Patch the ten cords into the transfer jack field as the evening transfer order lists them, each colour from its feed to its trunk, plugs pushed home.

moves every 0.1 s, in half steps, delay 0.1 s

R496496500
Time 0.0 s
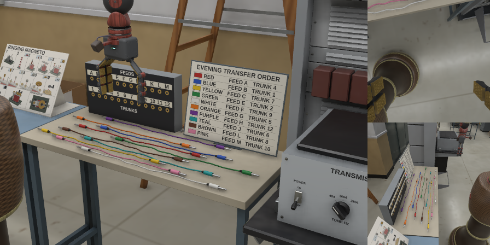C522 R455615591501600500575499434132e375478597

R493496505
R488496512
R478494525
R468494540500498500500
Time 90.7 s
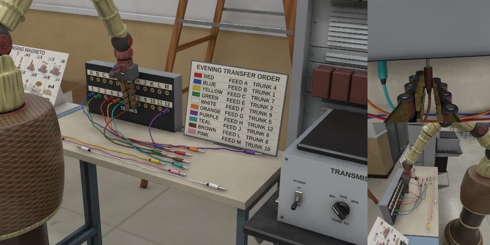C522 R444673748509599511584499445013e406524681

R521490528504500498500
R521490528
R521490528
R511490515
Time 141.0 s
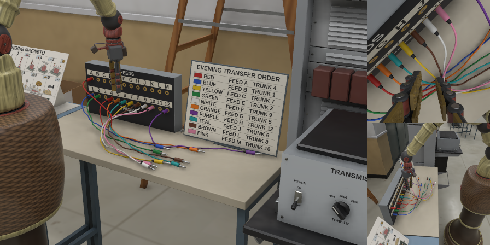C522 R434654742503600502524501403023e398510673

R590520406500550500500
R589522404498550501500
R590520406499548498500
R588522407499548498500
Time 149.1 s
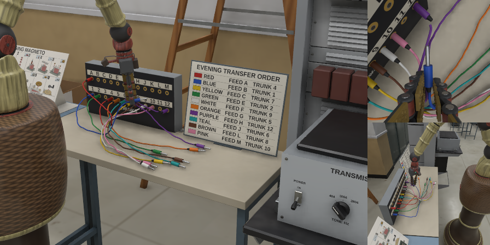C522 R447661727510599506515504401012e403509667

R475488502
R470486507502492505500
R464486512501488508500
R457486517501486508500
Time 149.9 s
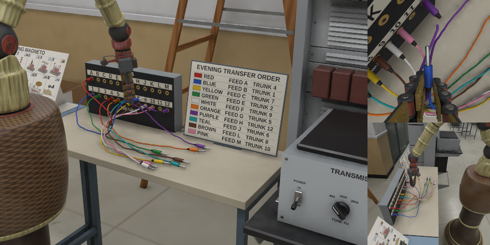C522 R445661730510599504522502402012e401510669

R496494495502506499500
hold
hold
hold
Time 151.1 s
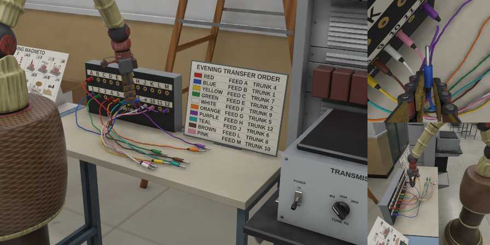C522 R446662730513599502521499402012e401512670

R444480527504482509500
R494496496502502499500
R492494497500502500500 B500500500
hold
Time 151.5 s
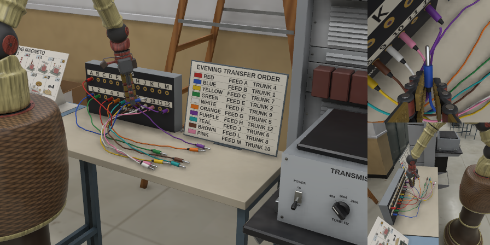C522 R447664730516599499520496402012e400513672

hold
hold
R480490509
R479488507
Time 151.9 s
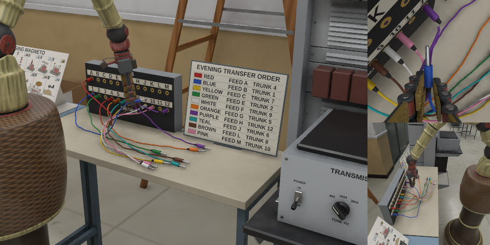C522 R447663731516599498521495402012e401514672

hold
R477488508504494505500
R475488509
R474488509503492507500
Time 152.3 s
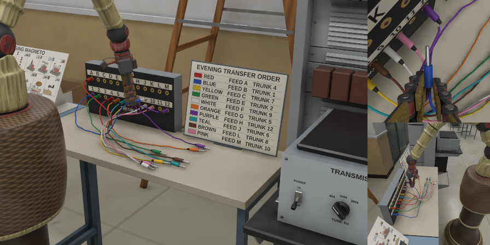C522 R447663731517599499522495402012e401514672

R467486514503490507500
R461486520503488507500
R454484525503486507500
R447482528502484510500
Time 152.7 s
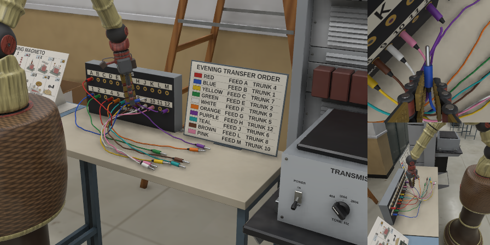C522 R446663732517599498524494403012e400514673

R497496497500502500500
R500496491
hold
hold
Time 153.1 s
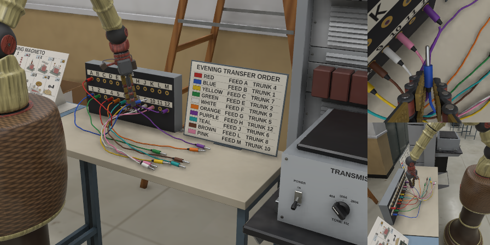C522 R447664732519598496522492403012e400516674

hold
hold
hold
hold
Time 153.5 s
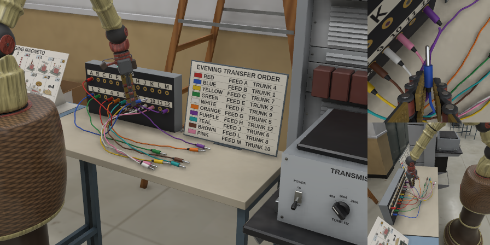C522 R447664731519598496522492403012e400516674

R487486499504500505500
R495480493505508507500
R507472482506520508500
R520468471508530509500
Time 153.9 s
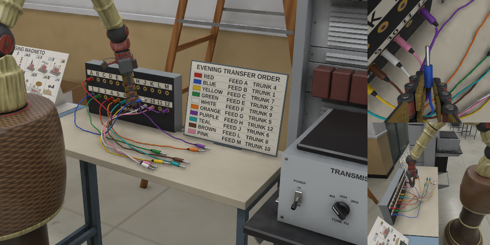C522 R448663730517598497517494402012e401515673

R531466462508536509500
R541466458506538508500
R546466456506540508500
R548468455506540508500
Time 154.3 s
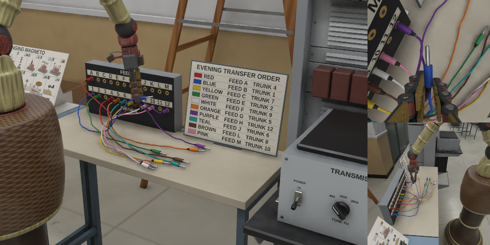C522 R454656723512599498493499400012e406510666

R546470456505542507500
R544468457505540507500
R542468457504540505500
R539470459504536505500
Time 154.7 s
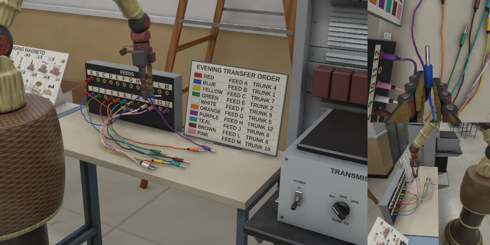C522 R464651714506600500465502406012e411507659

R530476469502528505500
R522482480502520504500
R510490489
R504494494
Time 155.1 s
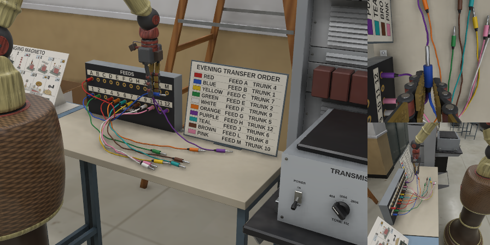C522 R469647709503600501448502415012e415504654

hold
hold
hold
hold
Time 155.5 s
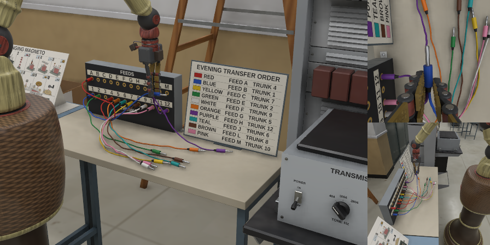C522 R469647709503600501448502415012e415504654

R502496495
hold
hold
hold
hold
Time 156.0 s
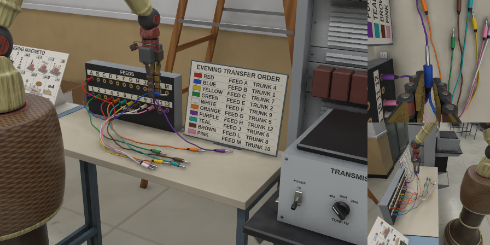C522 R470647708503600501448502415012e415504653

R495492498500510500500
R492490497500520500500
R486484498500534500500
R481480495498546501500
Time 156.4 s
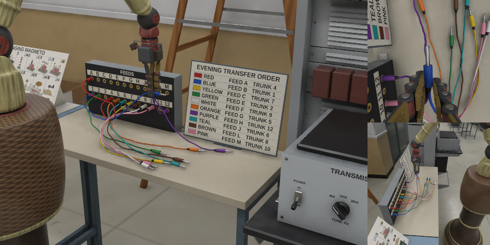C522 R469646708503600500442502418012e414504653

R477476497498554501500
R477476497496554502500
R481482497496542502500
R488486499498528501500
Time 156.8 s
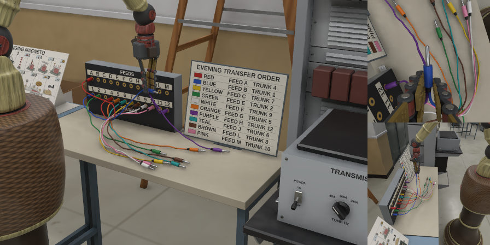C522 R465643708503600498418501443012e411501653

R494490496500514500500
hold
hold
hold
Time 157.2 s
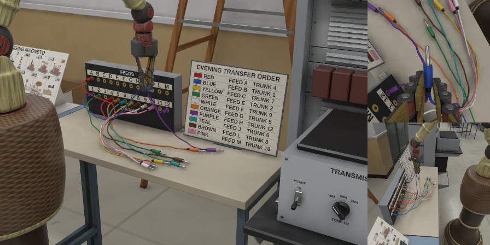C522 R463642709502600497411501455012e410500653

hold
R501494497506500493500
R500494496511500484500
R499494494517500469500
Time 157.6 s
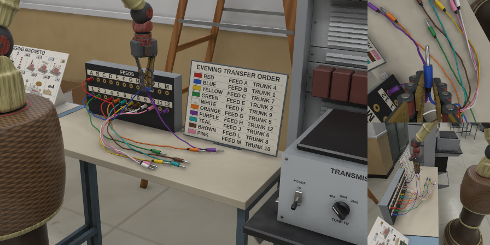C522 R464642709505600499411504454012e410500653

R498496490521498458500
R495494493523498457500
R494492496521498463500
R495490498518498470500
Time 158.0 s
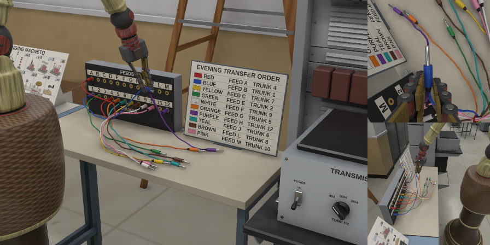C522 R463641708531594512416533456012e401495647

R494490496513498479500
R495488493507498486500
R494488492
R495486493
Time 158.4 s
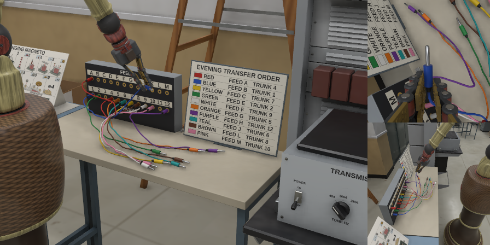C522 R462640707543588519422547458012e393498640

R497486493
R497488493
R497490493
R497492493
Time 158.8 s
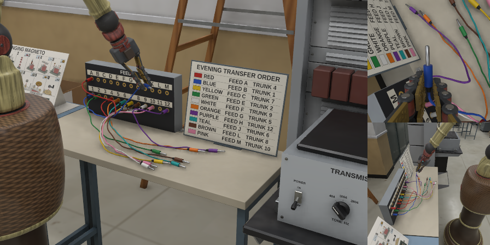C522 R461638707543588519422547458012e391497639

hold
hold
hold
R501496497502500499500
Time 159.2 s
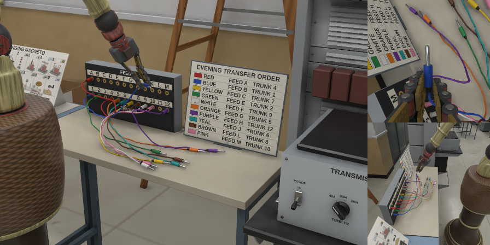C522 R461638706543588519422547458012e391497638

hold
R498496496
R492496501501494502500
R484498507499486503500e506498508
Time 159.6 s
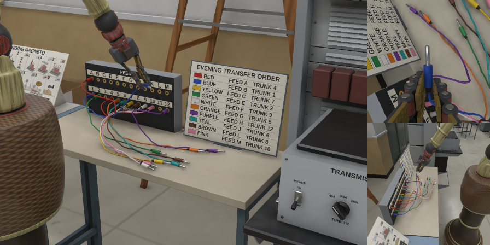C522 R461638706543588519423547458012e390497638

R467502514496472506500
R452506521496458511500
R451504524496456511500
R457504521495462509500
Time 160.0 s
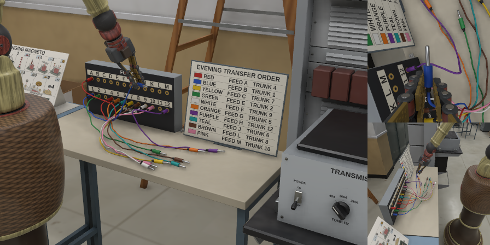C522 R453638710534590526432543441012e392494640

R461504520495468509500
R462502519497470508500e527482541
R468504516496472506500
R469502514497472503500
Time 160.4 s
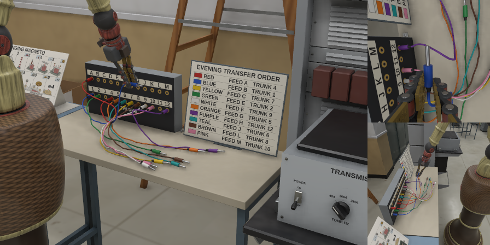C522 R446639715524593529445538426012e396487648

R468502512495474504500
R470500516498476505500
R464500522494468507500
R453502532492456508500
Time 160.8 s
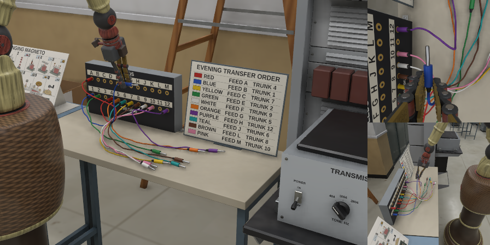C522 R440640718516594530458534416012e397487650

R444504542490446507500
R439506546489444505500
R440506548489442505500
R440504548489442505500
